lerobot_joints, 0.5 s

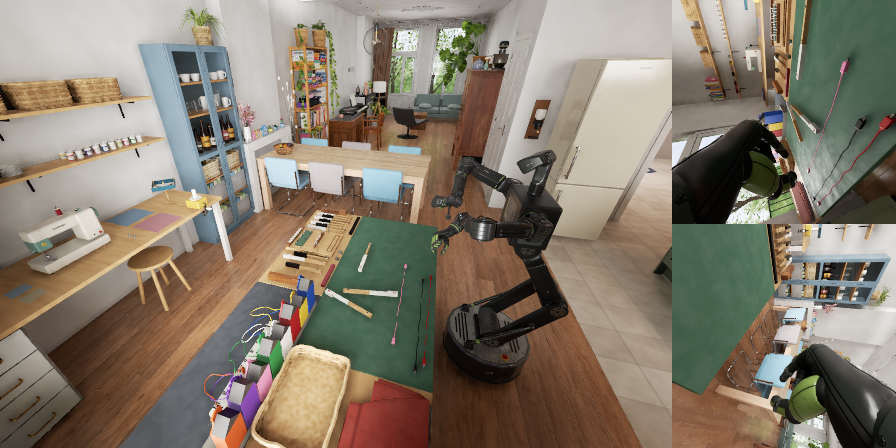R joints 110 30 -124 119 55 -109 77, 448 -272 212, -11 -78 -61, 99 -15 2, 12, tips 15 28 124, 16 66 125, 6 43 74, -10 40 66, -22 39 59. L joints 104 37 -116 127 44 -111 67, 443 257 211, 4 78 -63, -100 5 0, 11, tips 15 -29 124, 15 -65 125, 6 -43 74, -9 -40 66, -21 -39 59. Torso joints 437. Base. Camera 586 1538 1077, 26 -82 -51, -95 -30 -2
{"right_j1.pos": 110.2, "right_j2.pos": 30.4, "right_j3.pos": -124.4, "right_j4.pos": 119.5, "right_j5.pos": 55.2, "right_j6.pos": -109.4, "right_j7.pos": 76.7, "right_grip.pos": 12, "right_thumb_x.pos": 15.2, "right_thumb_y.pos": 28.0, "right_thumb_z.pos": 124.4, "right_index_x.pos": 15.6, "right_index_y.pos": 66.0, "right_index_z.pos": 125.3, "right_middle_x.pos": 6.5, "right_middle_y.pos": 43.2, "right_middle_z.pos": 74.2, "right_ring_x.pos": -9.8, "right_ring_y.pos": 40.2, "right_ring_z.pos": 66.2, "right_little_x.pos": -21.5, "right_little_y.pos": 38.7, "right_little_z.pos": 59.5, "left_j1.pos": 103.6, "left_j2.pos": 36.5, "left_j3.pos": -116.0, "left_j4.pos": 126.9, "left_j5.pos": 43.9, "left_j6.pos": -110.9, "left_j7.pos": 67.2, "left_grip.pos": 11, "left_thumb_x.pos": 14.9, "left_thumb_y.pos": -28.6, "left_thumb_z.pos": 124.3, "left_index_x.pos": 15.5, "left_index_y.pos": -65.2, "left_index_z.pos": 125.3, "left_middle_x.pos": 6.3, "left_middle_y.pos": -43.4, "left_middle_z.pos": 74.4, "left_ring_x.pos": -9.5, "left_ring_y.pos": -40.4, "left_ring_z.pos": 65.6, "left_little_x.pos": -21.4, "left_little_y.pos": -39.1, "left_little_z.pos": 59.5, "t1.pos": 437.4, "forward.pos": 0.0, "left.pos": 0.0, "turn_left.pos": 0.0}

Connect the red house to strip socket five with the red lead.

{"right_j1.pos": 110.2, "right_j2.pos": 30.5, "right_j3.pos": -124.4, "right_j4.pos": 119.5, "right_j5.pos": 55.2, "right_j6.pos": -109.4, "right_j7.pos": 76.7, "right_grip.pos": 12, "right_thumb_x.pos": 15.2, "right_thumb_y.pos": 28.1, "right_thumb_z.pos": 124.4, "right_index_x.pos": 15.5, "right_index_y.pos": 65.8, "right_index_z.pos": 125.2, "right_middle_x.pos": 6.4, "right_middle_y.pos": 43.3, "right_middle_z.pos": 74.4, "right_ring_x.pos": -9.8, "right_ring_y.pos": 40.2, "right_ring_z.pos": 66.4, "right_little_x.pos": -21.3, "right_little_y.pos": 38.8, "right_little_z.pos": 59.5, "left_j1.pos": 103.6, "left_j2.pos": 36.5, "left_j3.pos": -116.0, "left_j4.pos": 126.9, "left_j5.pos": 44.0, "left_j6.pos": -111.0, "left_j7.pos": 67.2, "left_grip.pos": 11, "left_thumb_x.pos": 15.0, "left_thumb_y.pos": -29.4, "left_thumb_z.pos": 124.3, "left_index_x.pos": 15.3, "left_index_y.pos": -65.3, "left_index_z.pos": 125.2, "left_middle_x.pos": 6.3, "left_middle_y.pos": -43.4, "left_middle_z.pos": 74.5, "left_ring_x.pos": -9.5, "left_ring_y.pos": -40.6, "left_ring_z.pos": 65.7, "left_little_x.pos": -21.2, "left_little_y.pos": -39.2, "left_little_z.pos": 59.8, "t1.pos": 437.4, "forward.pos": 4.4, "left.pos": 151.1, "turn_left.pos": -0.2}
